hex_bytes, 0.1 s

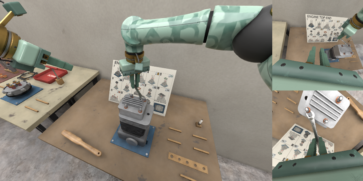R -6 285 363, 0 100 1, -92 0 -39, 10. L -235 164 312, 40 70 58, 82 0 -57, 15. Base. Head 0 41. Camera 569, 0 66 75, 100 0 0

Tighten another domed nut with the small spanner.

8047DF7FF801805852FF6800800800800800800DCB800800800800800
